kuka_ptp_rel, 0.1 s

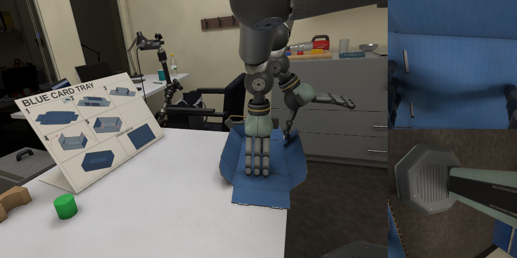R joints 96 15 -117 108 -69 32 -8, 299 -73 823, -57 -9 -82, -81 -11 57, 126, tips 0 -101 125, 23 103 128, 0 102 129, -23 100 130. L joints 88 21 -111 103 -70 -6 -92, 458 77 757, -1 0 -100, 12 -99 -1, 126, tips 0 75 145, 23 -74 146, 0 -74 147, -23 -74 146. Torso joints 680. Base. Camera 344 723 1127, 41 -83 -37, -91 -41 -9

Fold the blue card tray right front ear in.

R: PTP_REL {A1 1.07, A2 -1.96, A3 -2.03, A4 -5.06, A5 -0.12, A6 2.68, A7 -3.83}
R: GRIP(125.9)
L: GRIP(116.3)
